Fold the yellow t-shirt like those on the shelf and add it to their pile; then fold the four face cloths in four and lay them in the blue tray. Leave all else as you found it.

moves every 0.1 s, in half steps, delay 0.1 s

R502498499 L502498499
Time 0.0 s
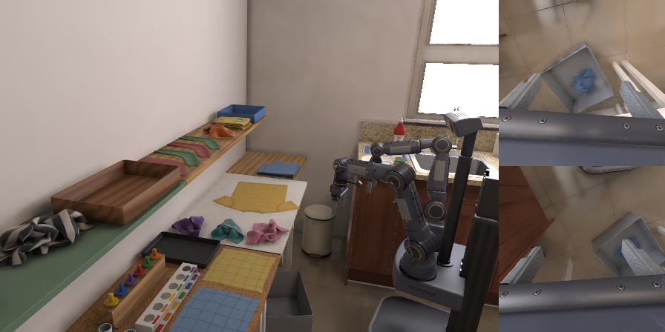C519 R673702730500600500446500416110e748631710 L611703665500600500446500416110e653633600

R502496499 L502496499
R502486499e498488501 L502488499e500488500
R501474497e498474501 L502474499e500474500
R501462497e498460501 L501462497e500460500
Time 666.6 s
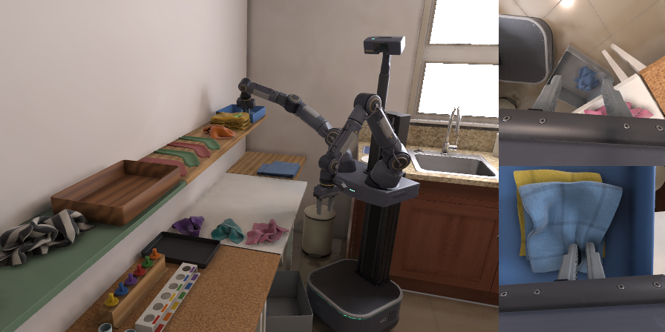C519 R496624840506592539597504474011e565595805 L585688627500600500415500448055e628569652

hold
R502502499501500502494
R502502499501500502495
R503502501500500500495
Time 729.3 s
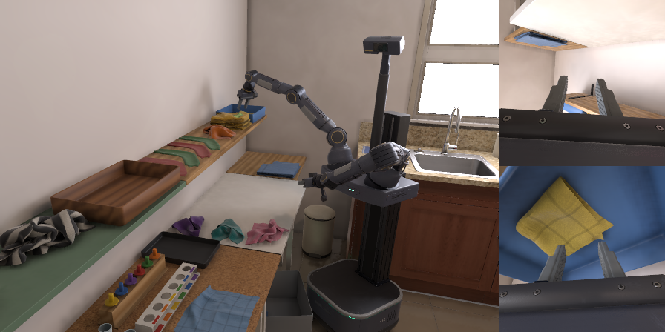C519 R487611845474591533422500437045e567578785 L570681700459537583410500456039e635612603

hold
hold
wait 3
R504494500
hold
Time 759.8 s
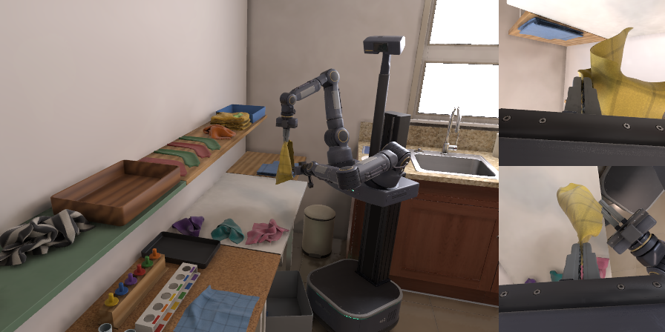C519 R551638745500600500592500460003e613555787 L565681749465534587407500463002e608645625

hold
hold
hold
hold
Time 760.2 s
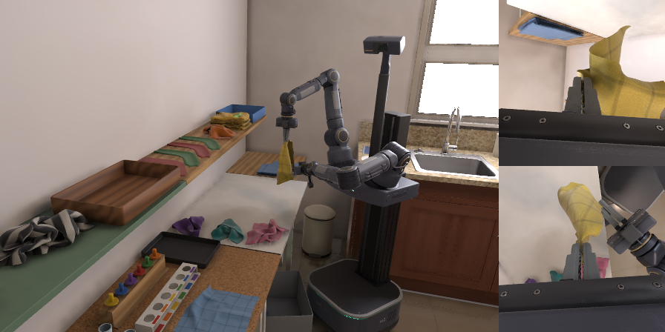C519 R551638745500600500592500460003e613555787 L565681749465534587407500463002e608645625

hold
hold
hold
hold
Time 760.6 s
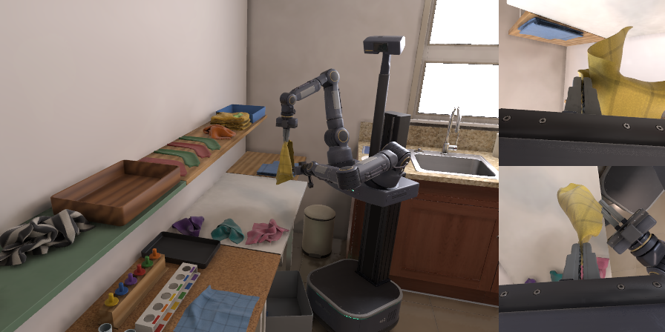C519 R551638745500600500592500460003e613555787 L565681749465534587407500463002e608645625

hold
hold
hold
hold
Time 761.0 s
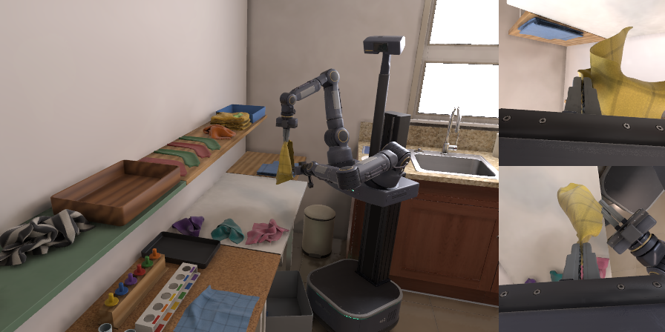C519 R551638745500600500592500460003e613555787 L565681749465534587407500463002e608645625

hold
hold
R503504486500514500500 L513496475492498497500
R503508471500530500500 L524496450484498494500
R503512462502538499500 L531496435479498492500
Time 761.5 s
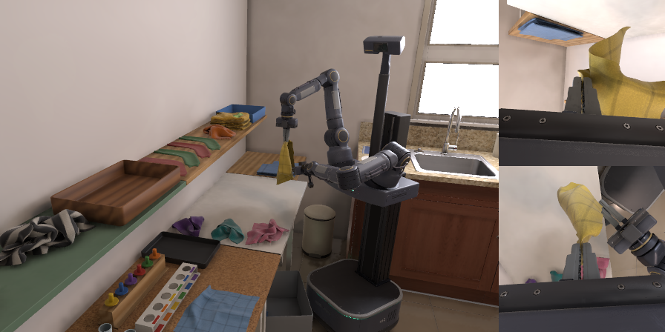C519 R551639743500600500588500452003e612555786 L567681745465539585408500462002e609639622

R503512462500540500500 L532496436478498490500e522390480
R501512462500538500500 L532496438479498492500e527390486
R502512464500538500500 L532496438479498492500e531382496
R501512462500538500500 L532496436479498492500e534372507
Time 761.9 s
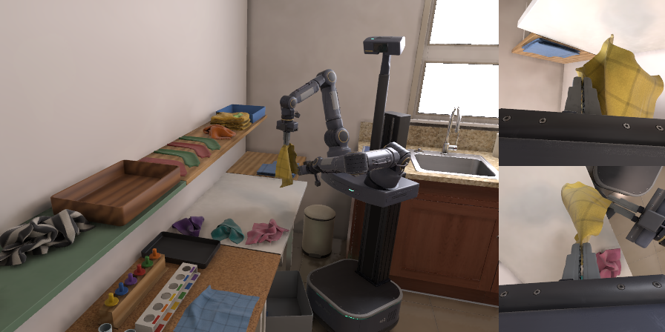C519 R551642735501600500571500429003e606556783 L573680731467553578408500461002e615616618

R504512464501538502500 L530496437479498492500e536358533
R503512462499540503500 L522496430479498492500e541326576
R502512464498540501500 L508492423480498489500e548320612
R502512464500540500500 L498486418481496491500e551348620
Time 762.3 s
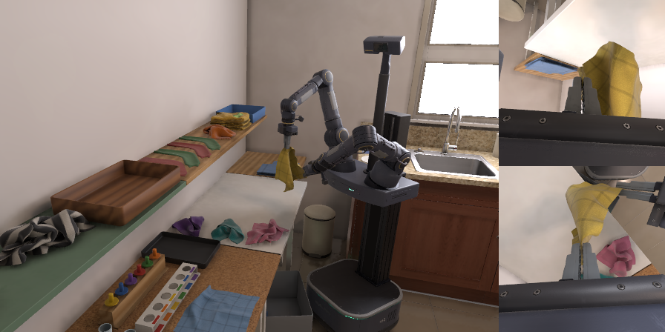C519 R551645727500600500549500413003e601556779 L577679717469566569409500459002e623584630

R502512464500538500500 L502486419478498490500e549394599
R503512462500538500500 L502486414479496492500e544424577
R501512462498538501500 L502488414478496490500e539446560
R501512462500538500500 L502490414478498490500e531460548
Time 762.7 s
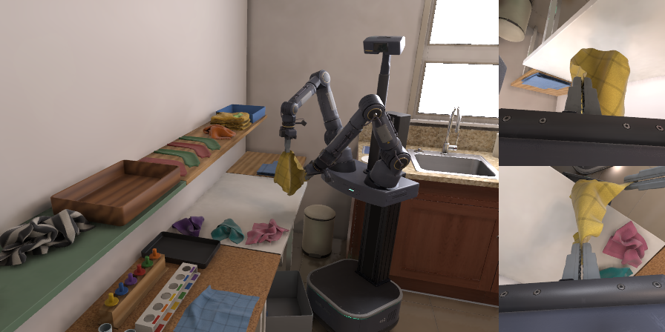C519 R551647721500600500527500404003e596556775 L577677702472575560410500457002e633567647

R502512464500540500500 L501490417478498490500e526470541
R503512462500540500500 L497488423479498492500e518476538
R504512464498540501500 L494486431480496489500
R504512464498538501500 L492484436480498489500
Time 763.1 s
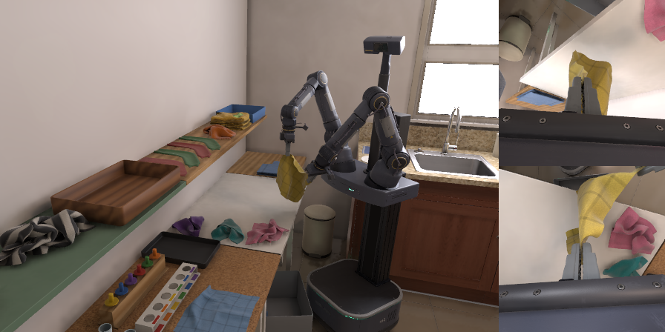C519 R551650713500600500500500400003e592557769 L576674686476585548410500456002e637562654

R502512464500538500500 L490484437478498490500
R501512462500538500500 L490484437479498492500
R502512464500538500500 L492484436481496491500
R502512464498538501500 L492484436480496489500
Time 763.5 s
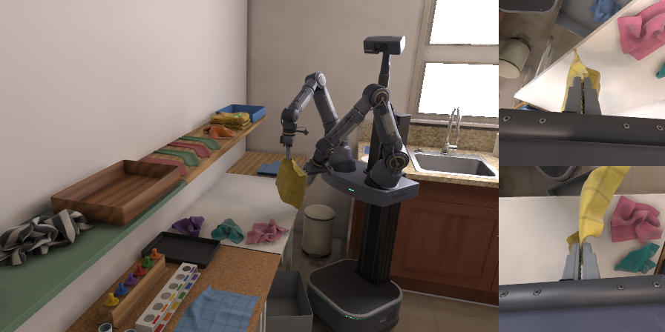C519 R551653705500600500469500405003e589558763 L574671671483593533411500454002e638560659

R504512464500540500500 L492482436480498489500
R502512464500540500500 L496480445480498489500
R501512462500538500500 L502480454480496489500
R502512464498538501500 L504480459480496489500
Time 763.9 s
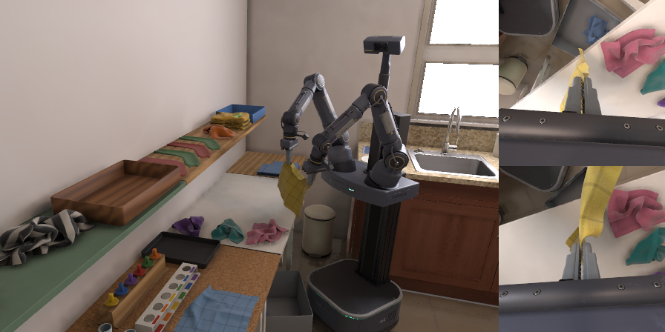C519 R551656698500600500447500415003e586559756 L573668660489597522412501452002e637560664

R504512464501538502500 L505480461480498489500e493502529
R503512462501540502500 L504480459480498489500e491504530
R501514462500538500500 L504480459480498489500
R502512464498538501500 L504478459481498491500
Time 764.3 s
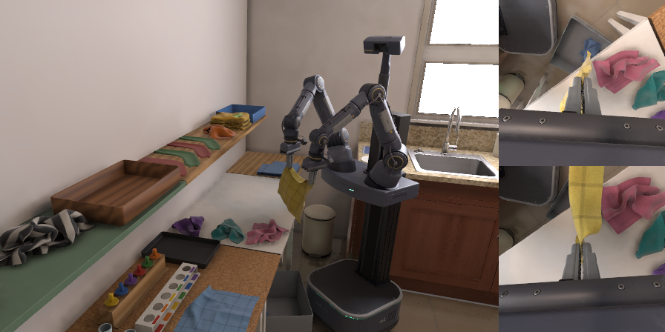C519 R551659689500600500424500435003e585561748 L573663651497600506413500450002e636560669

R503510466498536501500 L506480463481498491500
R502506480500524500500 L505486476
R501502493500510500500 L502494490
hold
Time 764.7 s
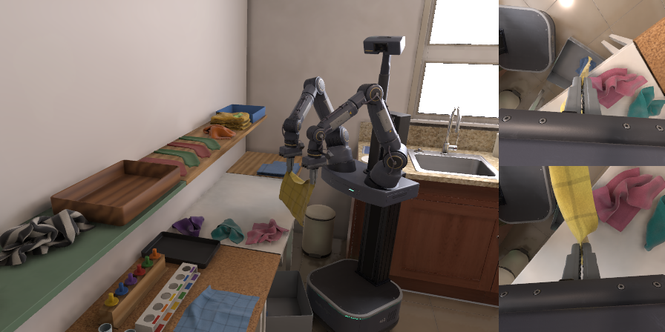C519 R551660685500600500414500449003e585562743 L574660645501600497414500450002e635561671

R503498501
hold
hold
hold
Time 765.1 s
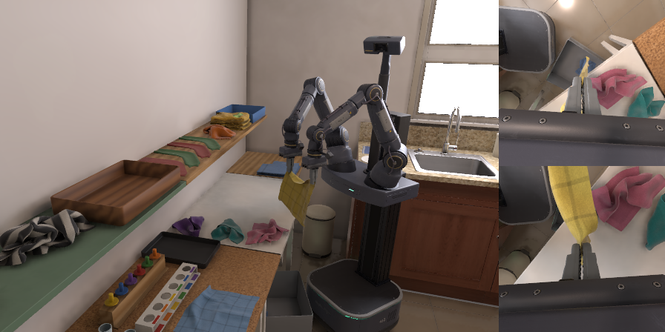C519 R551660685500600500414500449003e585562744 L574661646501600497414500450002e635561671

hold
hold
hold
hold
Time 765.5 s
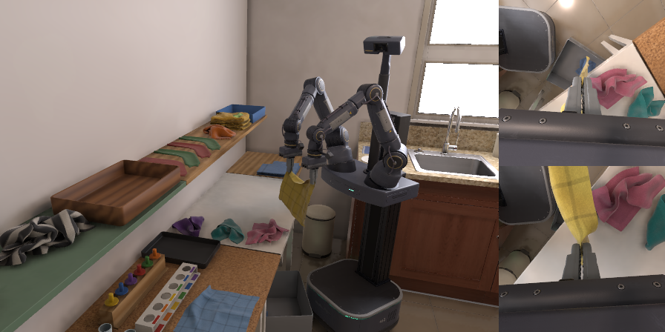C519 R551660685500600500414500449003e585562744 L574661646501600497414500450002e635561671

hold
hold
hold
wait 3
B500501499
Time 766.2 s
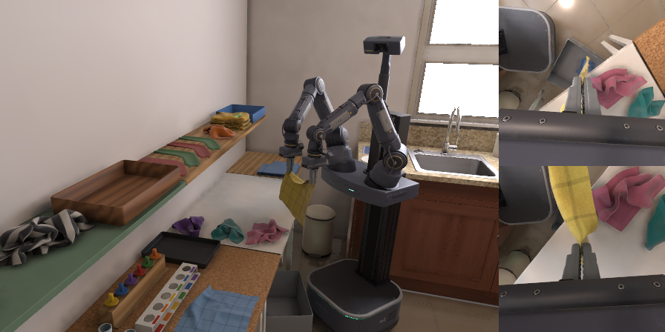C519 R551660685500600500414500449003e585562744 L574661646501600497414500450002e635561671

B501507496
B503517489
B506529481
B509540474
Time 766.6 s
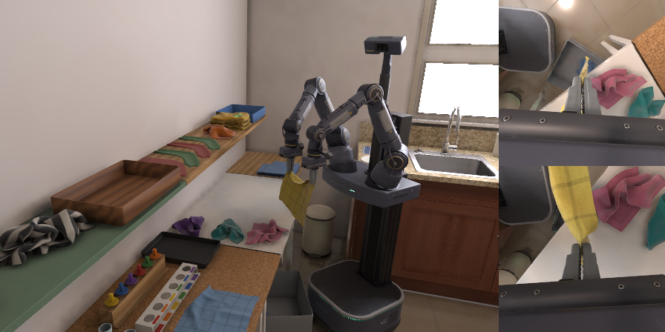C519 R552660682500600500412500453003e588562740 L573661641501600497412500453002e636561666

B511549468
B513558461
B514564457
B515568455
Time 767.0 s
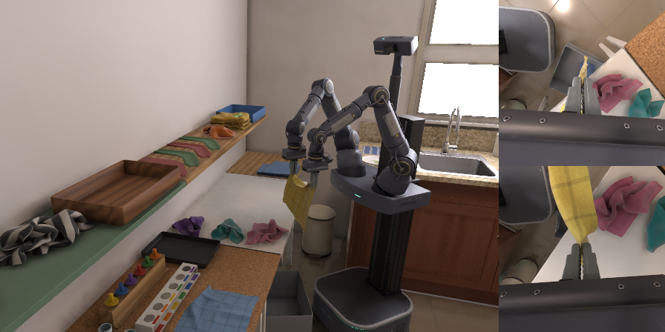C519 R555660670500600500407500463003e596562726 L572661628501600497407500463002e637561647

B515568455
B515569454
B515565456
B513560460
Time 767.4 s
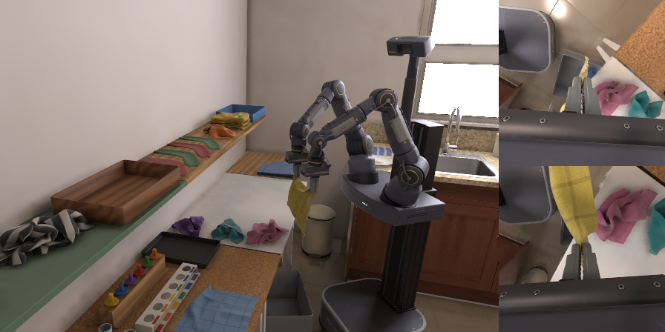C519 R557660659500600500404500473003e605562707 L569661615501600497404500474002e635561624

B511552465
B509545470
B507534477
B505523485
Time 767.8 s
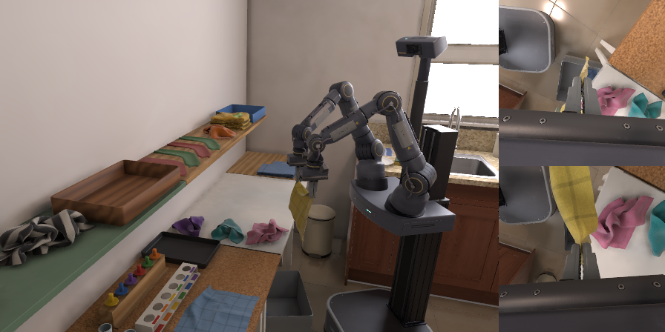C519 R558660650500600500402500482003e610562694 L566661605500600497402500482002e632561609

B503511493
B502506496
B505509494
B510517489
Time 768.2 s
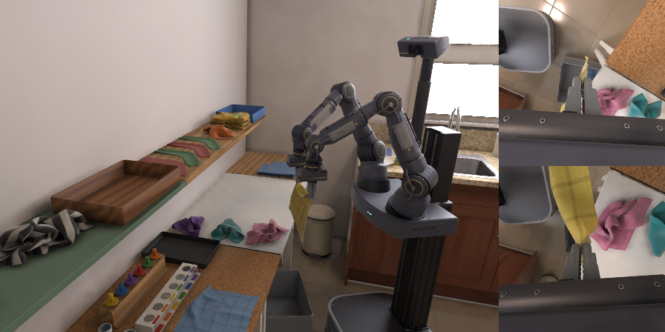C519 R557660649500600500401500484003e610562691 L564660604500600497401500484002e631561605

L499500494500500500500 B515526484
B519534479
B523541473
L504498498 B527547469
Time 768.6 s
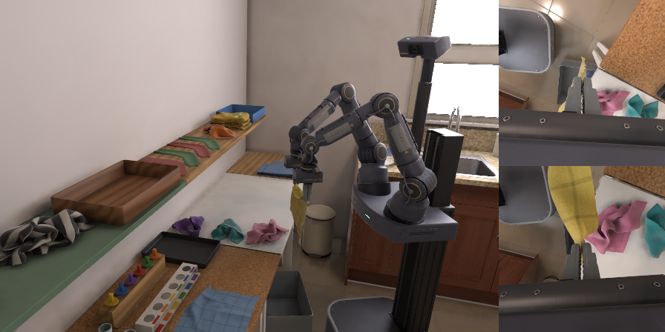C519 R552660642500600500401500490003e607562680 L556661596500600497401500490002e623561594

B530551466
B534557463
B536560460
B537562459
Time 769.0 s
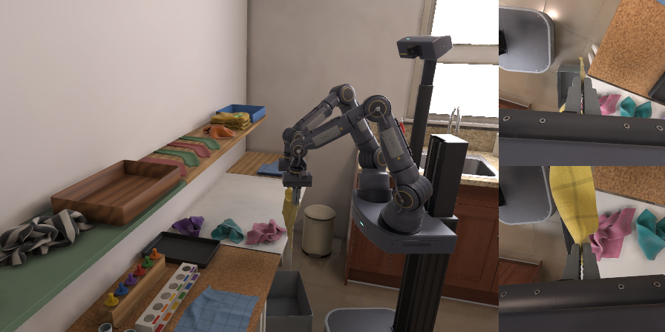C519 R541660629500600500400500501003e602562664 L540661583500600497400500501002e609561576

B539564457
B538563458
B537563459
B536561460
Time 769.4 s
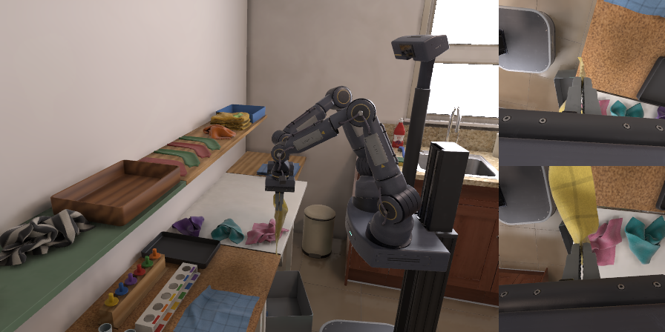C519 R530661618500600500401500512003e593562644 L524661573500600497401500512002e589561557

B535559461
B533554464
B530551467
B526544471
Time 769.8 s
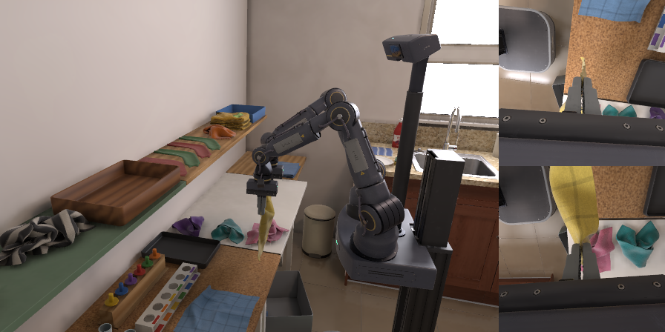C519 R516661608500600500403500523003e583562629 L506661564499600497403500523002e570561542

B522539474
B518531479
B513523485
B508515491
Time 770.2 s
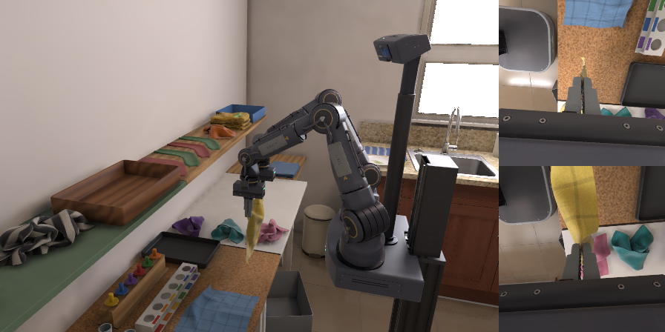C519 R510660604500600500404500528003e577562620 L497661561499600497404500528002e559560534

B504507496
hold
hold
hold
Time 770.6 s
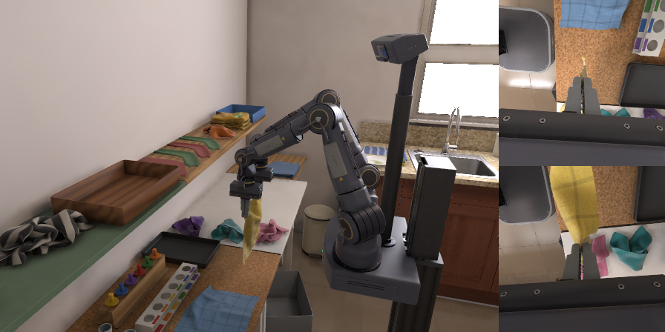C519 R509660604500600500404500529003e576562619 L496660561499600497404500529002e557560533

hold
hold
hold
hold
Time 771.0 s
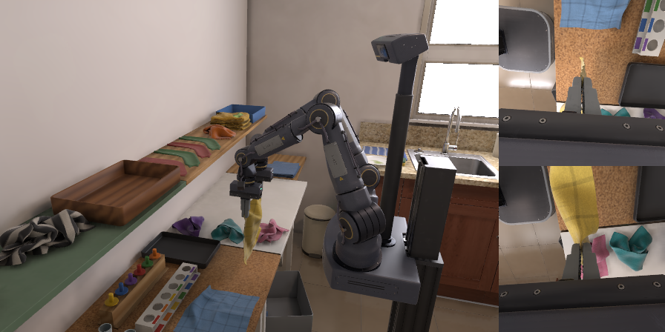C519 R509660604500600500404500529003e576562619 L496661561499600497404500529002e557561533

hold
hold
hold
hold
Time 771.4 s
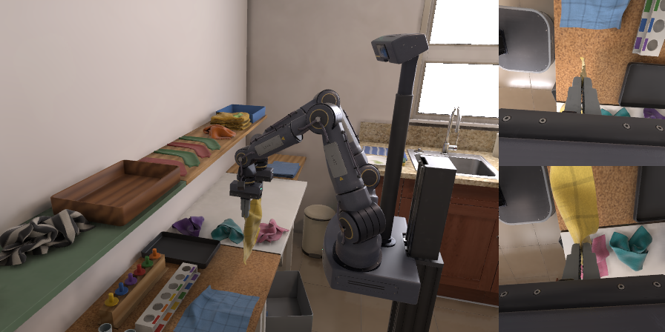C519 R509660604500600500404500529003e576562619 L496661561499600497404500529002e557561533

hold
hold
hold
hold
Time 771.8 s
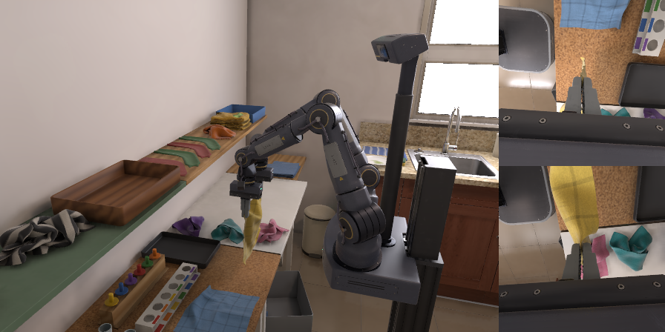C519 R509660604500600500404500529003e576562619 L496661561499600497404500529002e557561533

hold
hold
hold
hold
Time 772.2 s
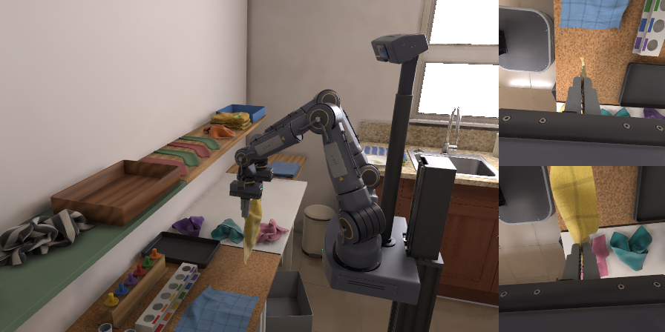C519 R509660604500600500404500529003e576562619 L496661561499600497404500529002e557561533

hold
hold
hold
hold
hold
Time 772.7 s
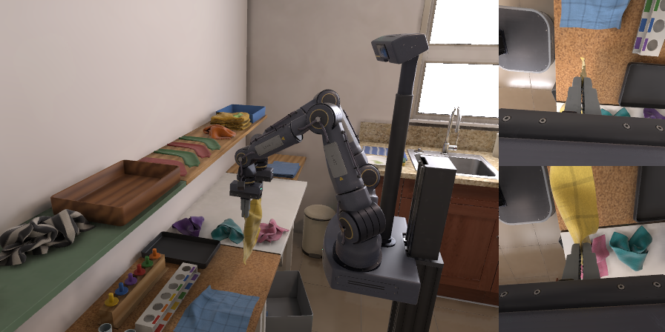C519 R509660604500600500404500529003e576562619 L496661561499600497404500529002e557561533

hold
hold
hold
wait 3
R477504503503500507500 L477502503503500507500
